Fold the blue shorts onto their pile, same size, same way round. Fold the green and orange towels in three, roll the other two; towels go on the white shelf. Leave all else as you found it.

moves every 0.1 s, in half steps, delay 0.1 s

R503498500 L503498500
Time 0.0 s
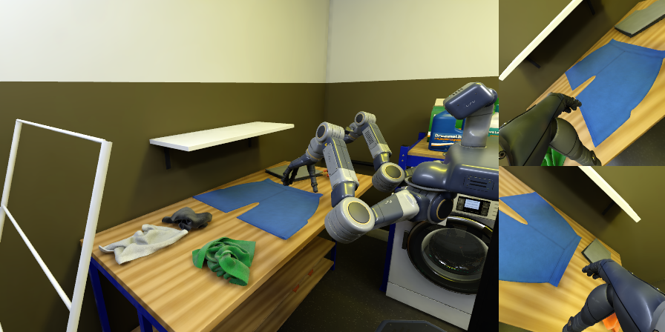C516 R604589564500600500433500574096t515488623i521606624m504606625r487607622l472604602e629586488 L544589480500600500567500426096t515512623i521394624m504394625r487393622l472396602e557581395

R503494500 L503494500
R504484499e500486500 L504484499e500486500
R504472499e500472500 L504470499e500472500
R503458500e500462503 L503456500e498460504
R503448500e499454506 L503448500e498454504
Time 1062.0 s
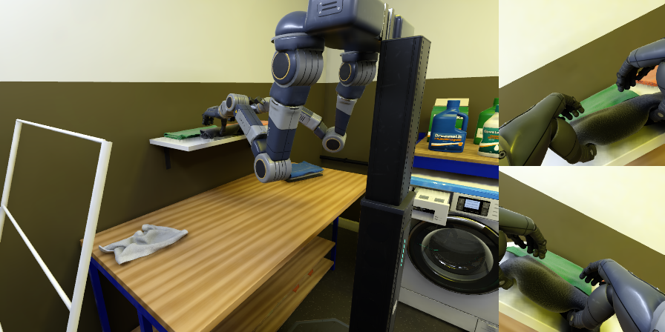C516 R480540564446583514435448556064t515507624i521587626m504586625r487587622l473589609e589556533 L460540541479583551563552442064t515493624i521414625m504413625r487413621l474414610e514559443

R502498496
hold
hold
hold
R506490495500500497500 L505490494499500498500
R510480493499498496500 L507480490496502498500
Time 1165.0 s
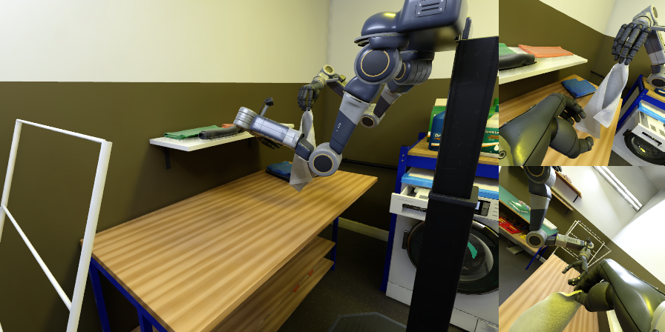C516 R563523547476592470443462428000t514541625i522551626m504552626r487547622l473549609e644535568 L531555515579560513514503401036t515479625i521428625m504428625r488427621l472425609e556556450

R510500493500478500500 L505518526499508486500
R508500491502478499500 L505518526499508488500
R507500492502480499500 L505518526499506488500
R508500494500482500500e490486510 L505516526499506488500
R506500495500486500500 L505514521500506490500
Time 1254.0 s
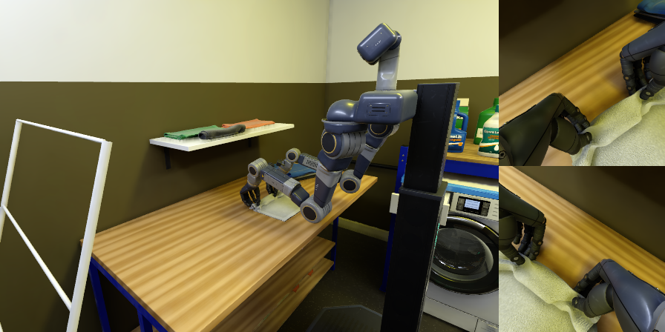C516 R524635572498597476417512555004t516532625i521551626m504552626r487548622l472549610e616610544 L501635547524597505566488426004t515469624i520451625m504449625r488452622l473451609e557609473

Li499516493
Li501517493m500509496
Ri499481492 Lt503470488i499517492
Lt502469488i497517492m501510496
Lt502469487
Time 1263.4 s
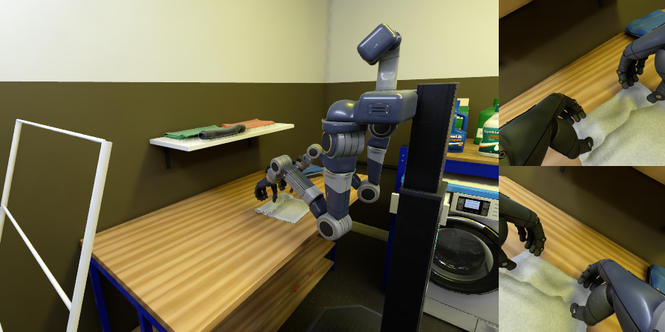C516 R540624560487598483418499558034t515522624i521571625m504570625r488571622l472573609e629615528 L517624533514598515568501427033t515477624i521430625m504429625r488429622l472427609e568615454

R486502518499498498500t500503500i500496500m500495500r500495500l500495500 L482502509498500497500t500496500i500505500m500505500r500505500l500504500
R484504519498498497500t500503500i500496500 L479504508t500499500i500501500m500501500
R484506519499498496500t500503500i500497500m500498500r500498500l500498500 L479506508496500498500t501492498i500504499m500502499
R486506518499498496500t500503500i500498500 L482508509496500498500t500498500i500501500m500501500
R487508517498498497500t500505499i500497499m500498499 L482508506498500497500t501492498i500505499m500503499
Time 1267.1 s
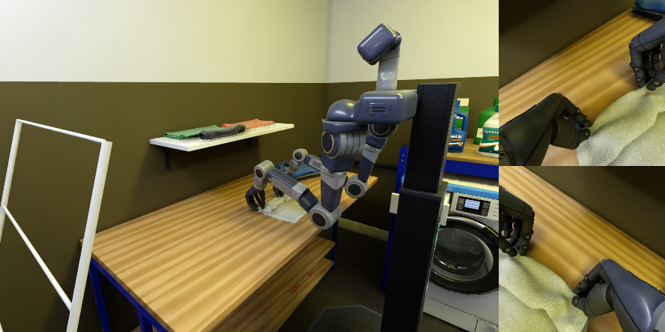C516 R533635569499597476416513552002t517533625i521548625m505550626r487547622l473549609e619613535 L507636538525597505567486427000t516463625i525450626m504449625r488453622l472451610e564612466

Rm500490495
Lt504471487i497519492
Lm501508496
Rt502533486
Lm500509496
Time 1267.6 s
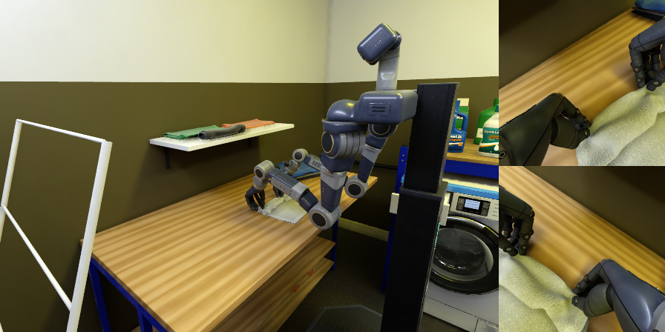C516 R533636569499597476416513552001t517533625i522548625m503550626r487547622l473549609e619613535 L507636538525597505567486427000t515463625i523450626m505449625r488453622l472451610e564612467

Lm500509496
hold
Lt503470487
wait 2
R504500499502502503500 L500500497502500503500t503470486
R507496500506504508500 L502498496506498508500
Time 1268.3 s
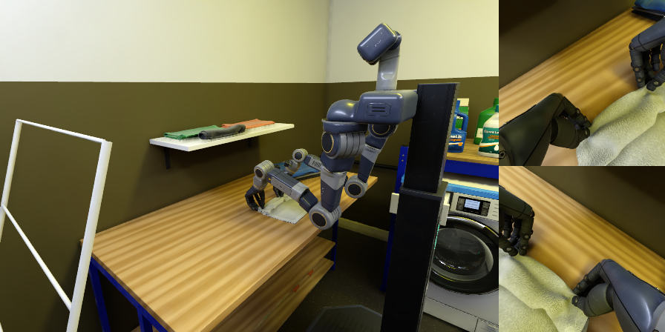C516 R533635569498597476416511553001t517533625i522549625m503550626r487547622l473549609e620613535 L507636538524597505567488427000t515463625i523450626m504450626r488453622l472451610e564612466

R510492500510504513500 L504492492512496513500
R512490499511504519500 L506488491516496515500
R513488498513504520500 L507486490517494517500
R512484496513506518500 L508484491517494517500
R511480494511504514500 L510482490514496515500
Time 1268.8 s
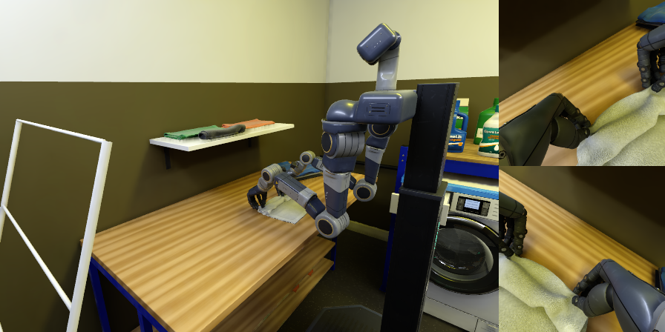C516 R535633569482598487418493557001t517533625i522549625m503550626r487547622l473549609e629615528 L508633536510598520571507430000t515462624i523450626m504449626r488453622l472451610e568615453

R511480492510502513500 L510480490510498510500
R511480492507502512500 L511478492509498508500
R512478489506502511500 L513478490509498508500
R515478486507504510500 L516480488509498508500
R516482485507504510500 L516480488509498508500
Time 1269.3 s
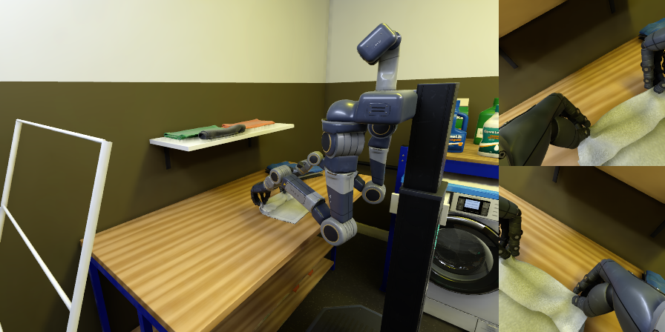C516 R538627567472596495421480558001t517533625i522549625m503550626r487547622l473549609e637616523 L511627534500596529571520433000t515462624i523450626m504449626r488453622l472451610e570616443

R515484486506502511500 L515484486509496508500
R516486488506502511500 L516486485509496508500
R518488487508502511500 L518488484510498510500
R518488484508502511500 L519488486510498510500
R520490483508504511500 L519490486510498510500
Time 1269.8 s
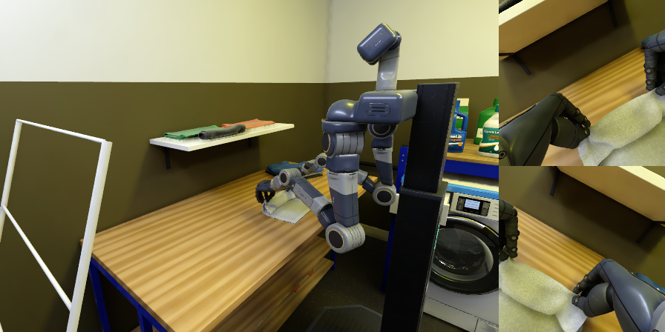C516 R542623564462592502425468558001t517533625i522549625m503549625r487547622l473549609e646615517 L515623531491592537571532437000t515462624i523449626m504449626r488453622l472451610e570614430

R519492486506504511500 L516492485509498508500
R514494489504502509500 L513494488506498505500m501510495
R510496490504500505500 L511496492505498504500
R505498494502500503500 L506498495t503471487
L503498498501500502500
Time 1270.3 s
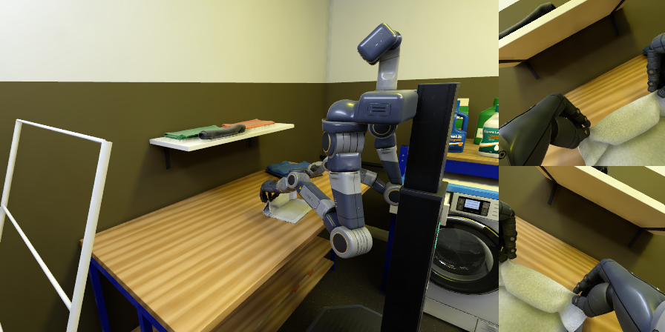C516 R545621561456589507429460558001t517533625i522549625m503549626r487547622l473549609e653613513 L518622528486590542570539441000t515461624i523449626m503449626r488453622l472451610e571612422

hold
hold
R506498495501500502500 L506500495501500502500
R511500492502500503500 L511500492502500503500
R516502488504502505500 L515502486505498504500
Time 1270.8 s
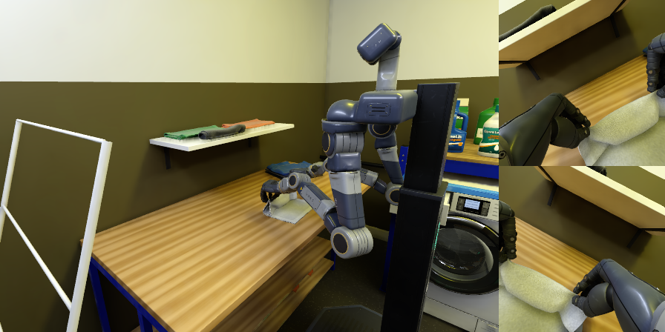C516 R546622561454589507429459557001t517533625i522549625m503549626r487547622l473549609e655612511 L519622527484589543570541441000t515461624i523449626m503449626r488453622l472451610e571612419

R519502486505502506500 L518502484506498505500
R521504485506502508500 L520504483508496507500e500484460
R521506482506502508500 L520506483509496508500
R521506482506502508500 L521506485506498508500
R521508485506502511500 L521508485508498507500
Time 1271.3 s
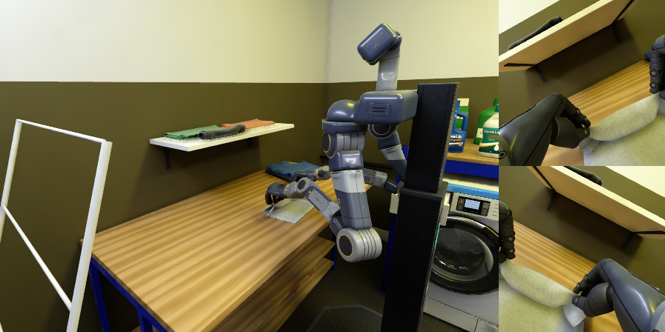C516 R551623557449585513433451556001t517533625i522549625m503549626r487547622l473549609e665608505 L523623523477585548568549446000t515461624i523449626m503449626r488453622l472451610e572607409

R519512486504502509500 L518510484508498507500
R518514484506502508500 L518514484508498507500
R518516487506504508500 L518516484508498507500
R516518485504502509500 L519518486508498507500
R516518485504502509500 L516520488506498508500
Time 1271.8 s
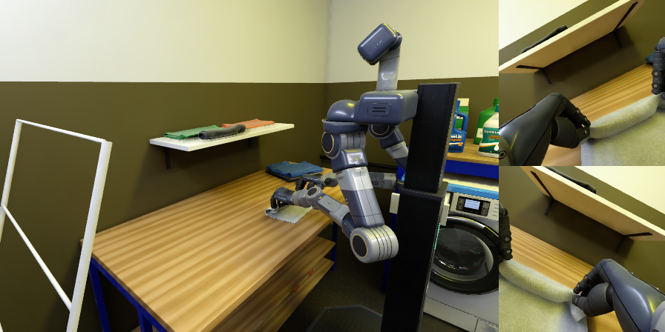C516 R555627553442579518439443555001t517534625i522549625m503549625r487547622l473549609e671601495 L528627519471579554566557451000t515461624i523449626m503449626r488453622l472451610e580602403

R516518488506502508500 L514520489505498506500
R513520490505502506500 L513520490506498505500
R510520493505502506500 L511518492506500505500
R507516492504500505500 L508514494505500504500
R505512494502500503500 L506512495502500503500
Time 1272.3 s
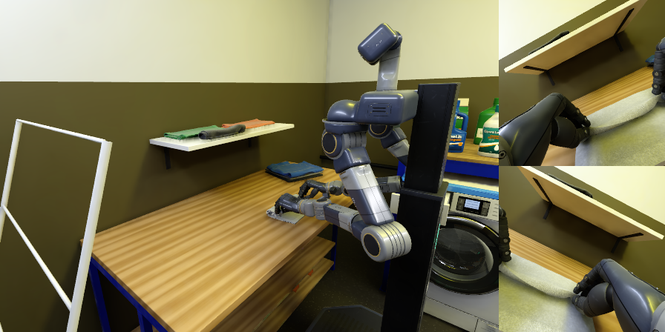C516 R558632550437574523444437553001t517534625i522549625m503549625r487547622l473549609e671597487 L531632517466575557563563455000t515461624i523449626m503449626r488453622l472451610e584600400

hold
hold
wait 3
L498500501
R501500502
hold
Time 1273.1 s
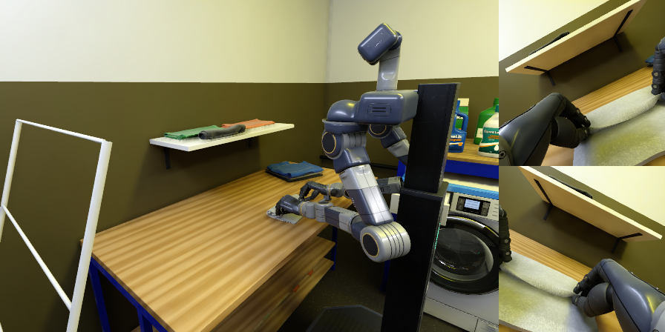C516 R558632550437574523445436553001t517534625i522549625m503549625r487547622l473549609e671597487 L531632517466574558562564455000t515461624i523449626m503449626r488453622l472451610e583600400

hold
L500500500
R500500500
R498502501 L498500501
R495502504 L494500505
R492502506 L490502507
R492502509 L490504507
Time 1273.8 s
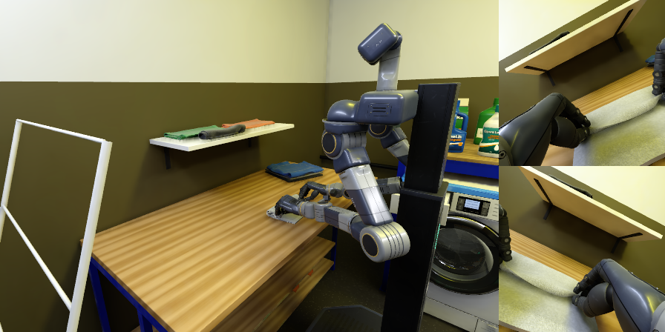C516 R558633551437574523445436553001t517534625i522549625m503549625r487547622l473549609e670598487 L530632518466574558562564455000t515461624i523449626m503449626r488453622l472451610e583601401

R492502509 L493502508e506506511
R492502506 L493502508e506506511
R494502505 L495502506e500504507
L497502502e498502504
hold
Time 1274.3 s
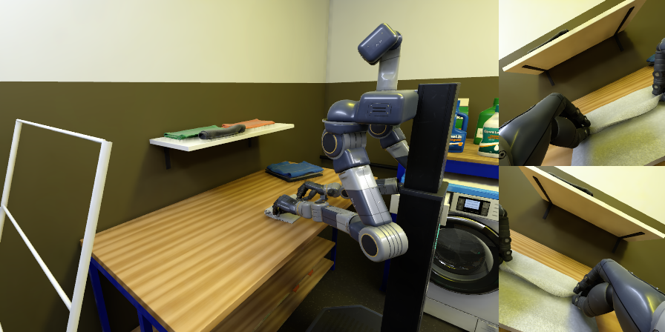C516 R556633553437574523445436553001t517534625i522549625m503549625r487547622l473549609e668599489 L529633520466574558562564455000t516460624i523449626m503449626r488453622l472451610e584602403

hold
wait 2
R502498496t501528489i497486494m502494497r500502500l499502500 L504498499t503476489i496516493m501507495r500498500l500498500
R505496494498500497500t499512495i499501499m501506499r499512501l498508501 L508496497499500498500t501492496i498501498m501496498r499488501l499492501
R508494491496498495500t498494499i500518501m500520501r499521500l498520501 L512494493496500495500t499512500i498485501m501484500r499478501l499481501
R510492487494498492500t498487500i500523500m500522500r500522500l500521500 L514494492492502493500t499520501i497481499m500481500r500477500l500477500
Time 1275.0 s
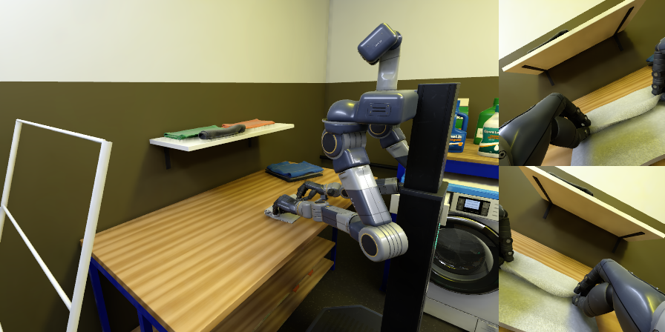C516 R556633552438575522443438554003t516534624i521551626m504554625r487555623l471555610e670599489 L530633519467575557563563454000t515460623i523446626m504445625r487445622l471445610e585601403

R515490486492498489500t499483501i499522498m500516500r501514499 L516490488490502490500t500522502i498480499m500483500r501486499l501484499
R518490487490496487500t500490500i499511499r501507499l501509499 L516488488489504488500t500511500i499490499m500492499r501494499l502493499
R513488490490496483500t500497500i500503500l501505499 L510486490488504487500t500503500l501497499
R505486496489496481500r500501500e514514546 L505486494485504486500r500499500
R498482501489496481500e503522558 L500482500483504483500
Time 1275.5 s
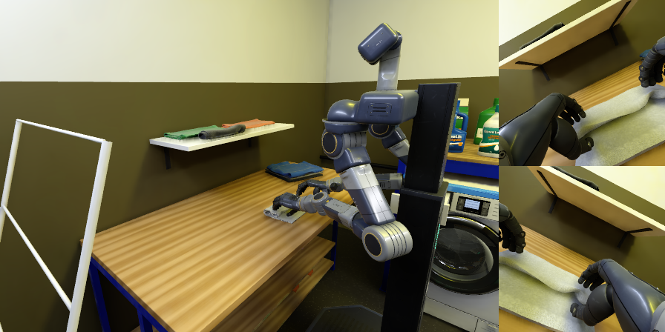C516 R560630548448584514435450557039t515520624i521574625m504574625r488574621l472576609e675599496 L533630516476584550568551447039t515480624i521426625m504427625r488426622l473425609e581600400

R495478504487494480500e486528552 L498480504481506481500
R496476505487494480500e471534544 L498478507483506483500
R495476504487494480500e459536538 L496478505483506483500
R495480504485494479500 L496478505481506481500
R495482504485494479500 L496480505483506483500
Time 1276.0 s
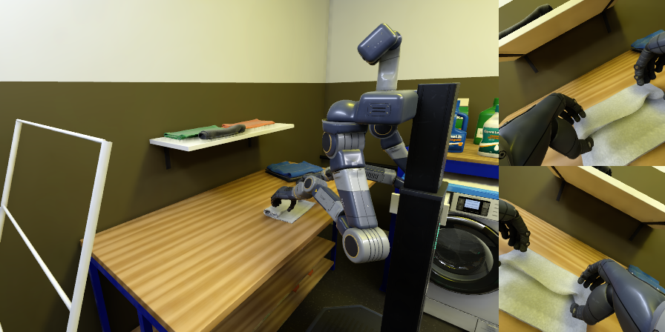C516 R559625549464593500424471558038t515520624i521574625m504574625r488574622l472576609e667608508 L533625516493593535571529436039t515480625i521426625m504427625r488426622l473424609e572607409

R495490504489496481500 L496488505484504485500
R494494505491498484500 L496494505488504487500
R494496505494498489500 L494498505491504492500
R495498506496498495500 L494498505
R495500506498498497500 L493498508499500498500
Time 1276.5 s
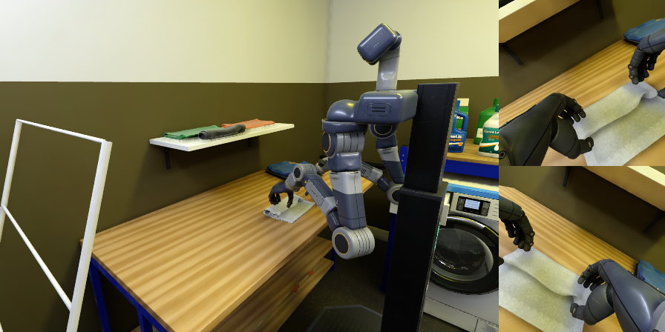C516 R558623550478597490419487557038t515520624i521574625m504574625r488574622l472576609e654613514 L532623518506597524571513431039t515480625i521426625m504427625r488426622l473424609e571612422

R490498507498500497500 L490500507498500497500
R489498508498500497500 L489500508498500497500
R488500511 L488500511498500497500
R487500512499498498500 L486500511
R484500512498498497500 L484498512499500498500
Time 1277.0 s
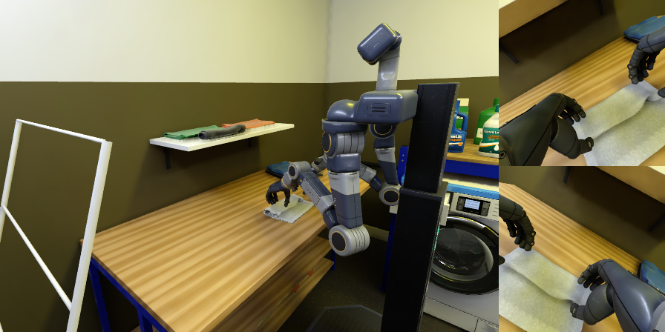C516 R555623552480597488418490557038t515520624i521574625m504574625r488574622l472576609e647615517 L528623520508597522571509430039t515480625i521426625m504427625r488426622l473424609e571614429

R482500513499500496500 L484498515496502498500
R482500516499500496500 L482500516496502498500
R482500516 L481502514498500497500
R480500517499500498500 L479502515498500497500
R477500517498500497500 L480500517
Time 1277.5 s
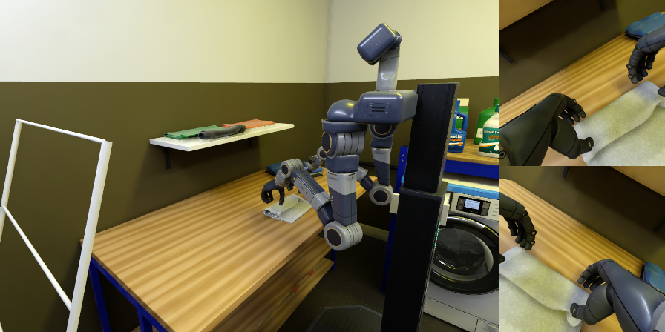C516 R550623557484598486418494556038t515520624i521574625m504574625r488574622l472576609e639616522 L523623525511598519571505430039t515480625i521426625m504427625r488426622l473424609e570616440

R477500517498498497500 L479500518499500498500
R479500518498498497500 L477500517498500497500
R480500517 L479500515
R484500512499500498500 L484500515497502500500
R489500508 L490500510
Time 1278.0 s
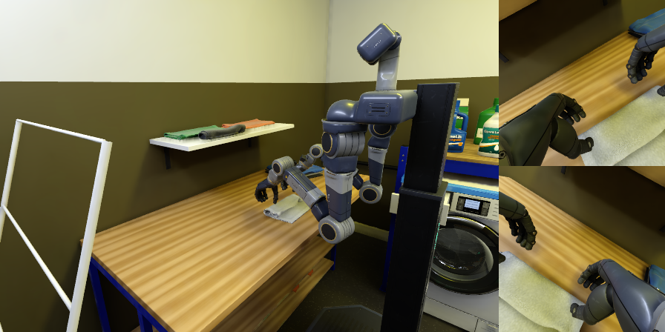C516 R543624562487598484417498556038t515520624i521574625m504574625r488574622l472576609e630616526 L517624530513598517570502429039t515480625i521426625m504427625r488426622l473424609e568616450

R494500505 L495500504
hold
hold
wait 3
R503498498 L503500498
hold
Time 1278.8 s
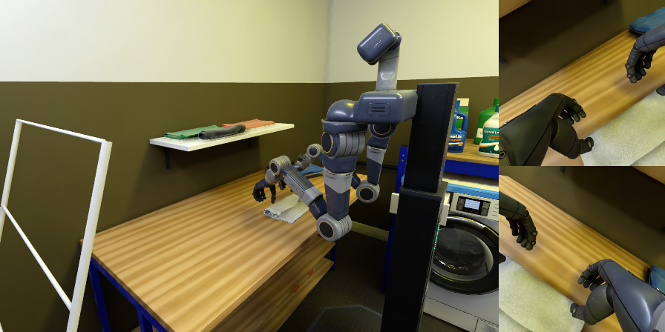C516 R542624563487598484417498556038t515520624i521574625m504574625r488574622l472576609e629615527 L516624531513598516570502429039t515480625i521426625m504427625r488426622l473424609e568616451

hold
hold
R502504496499500498500t500506500i500495500m500495500r500495500l500494500 L502502499499500498500t500494500i500505500m500504500r500505500l500505500
R500508493498500497500 L503506498498500497500
R498510491498498497500t500505500i500495500m500495500r500495500l500494500 L506510498496500495500t500494500i500505500m500504500r500505500l500505500
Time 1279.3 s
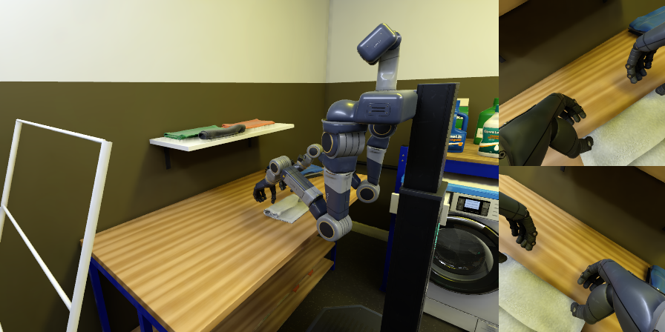C516 R542625562488598483417500556030t515524625i521570625m504570625r488570622l472571609e629615527 L516625530515598515570500429031t515476625i521430625m504430625r488430622l473428609e567615451

R500512490496498495500i500498500m500499500r500496500 L508514497496500495500i500504500m500504500r500504500l500504500
R500516490495498494500t501511497i500494499m500497499 L508516497495500496500t500496499i500502500m500501500
R498516491497496492500t500505499i500497500 L506516498494502495500t501487497i500506499m500503500
R500518493497496492500t501513496i500493498m500495498 L504518499495502494500t500497499i500502500m500501500
R499520496495498494500t500499500i500499500m500499500 L502518499495500494500t501491497i500506498m500503499
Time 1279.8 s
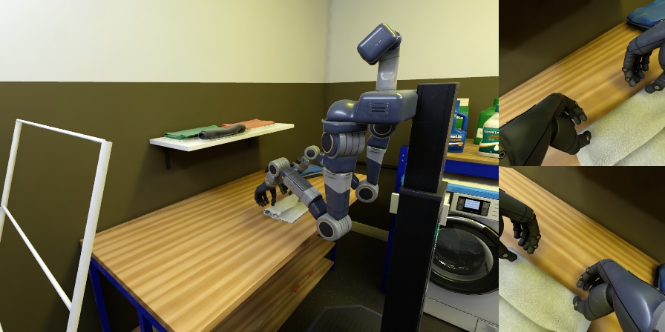C516 R542629560495598479416507553015t515534623i521563625m504565624r488566622l472569609e628615527 L518629530520598510569493428016t516465623i521436625m504434625r488434622l472432609e567615452

R500520497496498495500t500494502i500503501m500501501 L502518499495500496500t499507501i500498500m500501500
R502518499498500497500i500504501 L502518499495502496500t499507502i500497501
R502518499498500497500 L502518499496502495500
R502516499 L500518500498500497500
R500512500499500498500 L500514500499500498500
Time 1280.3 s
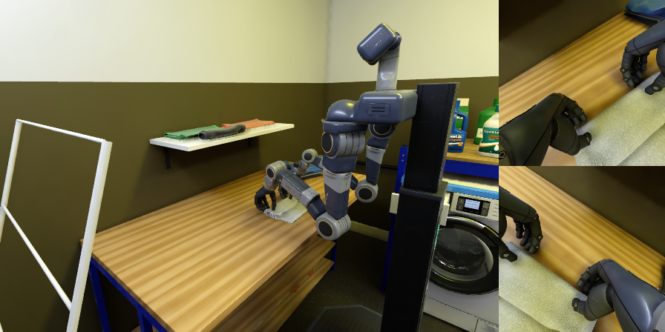C516 R542634559498597476415511552022t516529624i521566625m504566625r488566622l472569609e628615527 L518634530524597506568487428022t515472624i521434626m504435625r488434622l472432609e567615453

R500510500t499498500 L502510499499502498500
R502508499
L502506499
R502504499
Lt500502500
hold
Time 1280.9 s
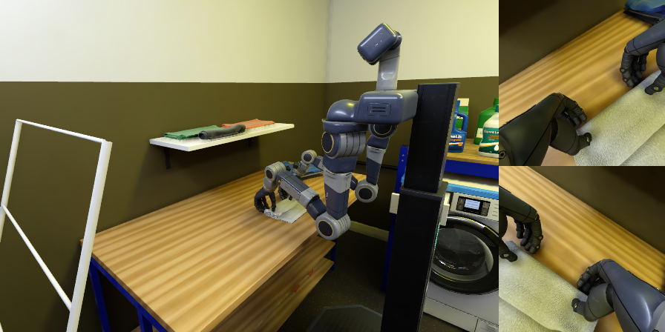C516 R542635560499597476416512552022t516528624i521566625m504566625r488566622l472569609e628615528 L518635530525597505568487427023t515472624i521434626m504435625r488434622l472432609e567615453

Rt499502500i500496500m500496500r500496500l500496500 Lt500496500i500505500m500503500r500504500l500504500
Rt499503500m500495500r500495500l500495500 Li500506500m500504501r500505500l500505500
Rt499503500i500496500m500495500r500495500l501495500 Li500506499m500504500r500505500l500505500
Rt499504500i500495500m500495500r500495500l501495500 Lt500495500i500506500m500505500r500505500l500505500
Ri500495500m500495500r500495500l500496500 Lt501500500i500505500m500505500r500505500l500505500
Rt499502500i500495500m500495500r500495500l500496500 Li500505500m500505500r500505500l500505500
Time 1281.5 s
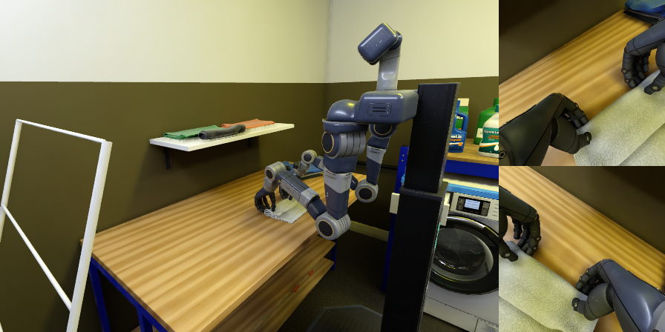C516 R542635559499597476416512552015t516529625i521559626m504559626r488558622l473561609e628615528 L518635530525597505567486427014t515471625i521442626m504441626r488442622l472440609e567615453

Rt499500500i500494500m500494500r500495500l500496500 Li500507500m500506500r500505500l500505500
Ri500494500m500494500r500495500l500496500 Lt500499500i500507500m500506500r500505500l500505500
Ri500493499m500493499r500495500l500496500 Li500509498m500506499r500506500l500505500
Ri500492499m501493499r500495500l500496500 Lm500507499r500506500l500505500
Ri500493498m501492499r500495500l500495500 Lm500507499r500505499l500505500
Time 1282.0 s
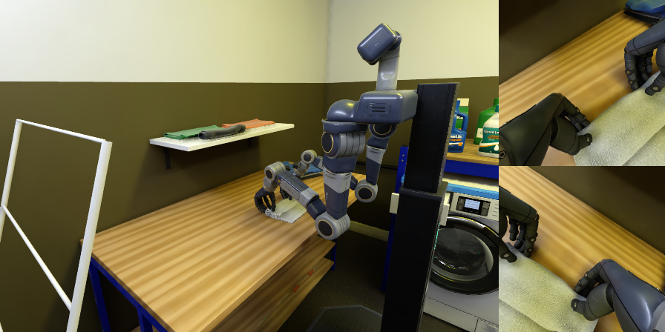C516 R542635560499597476416512552011t516527625i521553626m504553626r487550622l472555609e628615528 L518635530525597505568487427011t515474625i522448626m504448626r488450622l472448609e567615454

Rt499511498i499495498m501497498l500494500 Lt500488498i499506498m500503499
Rt500523493i498491496m500494496 Lt502476493i498512495m501505496l501502500
Rt501533488i498486494m500492495 Lt503466488i498517492m501507495r500501500
Rt502533487i499486493 Lt503466487i498518492m501508496
Rt501530488
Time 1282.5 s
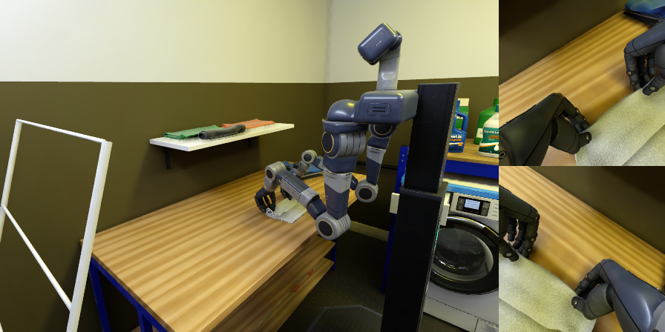C516 R542635559499597475416512552003t517531624i518549625m503549624r487547622l472549609e628615528 L518635530525597505567487427004t515470625i520451625m504450625r487452622l473451609e567615454

Rt502530488i501485494m502492497 L498508494497498500500
Lt504468487i499516492m500508496
Rt501531488i500484493
Ri500483492m500491496
Rt500532487
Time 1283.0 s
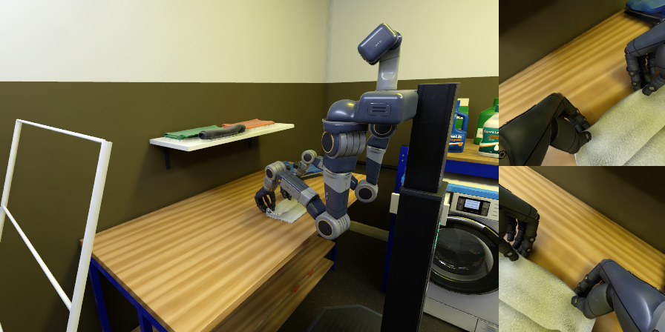C516 R542635560499597475416512552002t519532625i521550625m504549626r487547622l472549609e628615528 L518635530525597505568486428003t515469625i521452625m504451625r487452622l473451609e567615454

hold
Ri499482492
Rt501532487
Rm503491496
hold
R503502498502500503500m502490495 L501504494504500505500
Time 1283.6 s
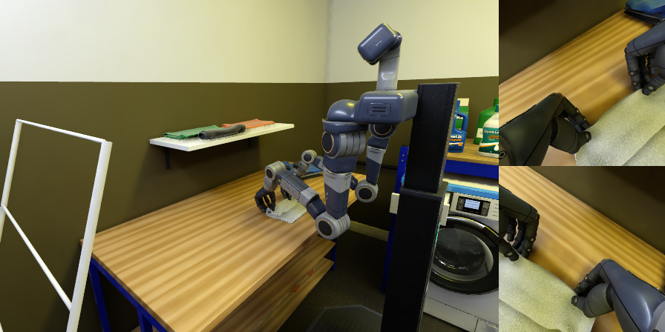C516 R542635560499597476416512552001t519532625i521550625m505548626r487547622l472549609e628615528 L518635530525597505568486428003t515469624i521452625m504451625r487452622l473451609e567615454

R505496496506502508500 L504500492507498510500
R508490494511504514500 L504494489512496513500m501508496
R510486493513504518500 L506488488515494516500
R511482492513506518500 L510482487516494518500
R513478490511506519500 L510480487517496517500
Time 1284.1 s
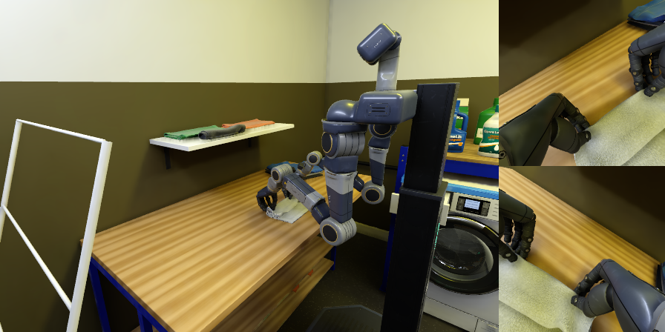C516 R543632559486598484417497555001t519533625i521550625m507547626r487547622l472549609e636616523 L519632529512598517571503430002t515468624i521451625m504451625r487451622l473451609e569616442

R514478489510504517500 L510480487515496514500
R514478489510502513500 L513478488511496512500
R516480491508504511500 L513480488510498510500
R516484491506504511500 L513482488509498508500
R513486490504502509500 L513486490508498507500
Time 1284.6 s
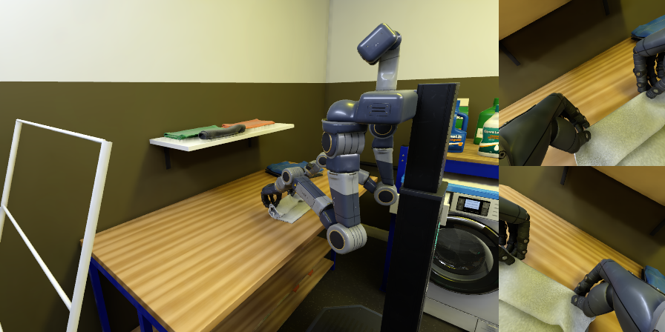C516 R546627556473596493420482557000t519533625i521550625m507547626r487547622l472549609e647615518 L522627526501596528572518433002t515468624i521451625m504451625r487451622l473451609e571614429

R510490493505500506500 L511490492505498506500
R505494496
R503498498
hold
hold
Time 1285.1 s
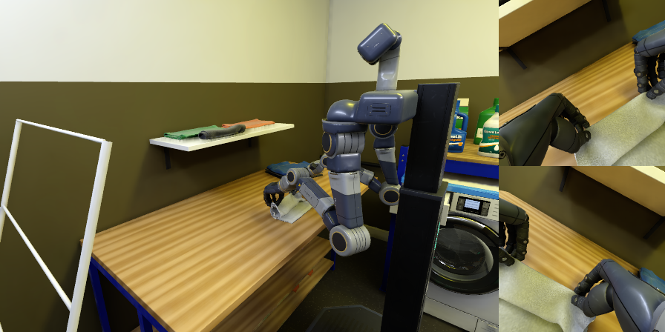C516 R547625555470595495421478557000t519533625i521550625m507547626r487547622l472549609e649614517 L523625526499595530572522434002t515468624i521451625m504451625r487451622l473451609e571614426

R505496496501502502500 L504494495501500502500
R508492494504502505500 L507490492505500504500
R511488494505502506500 L510488490506498505500
R514488492506502508500 L512488489506498508500
R516488491506502511500 L513488488506498508500
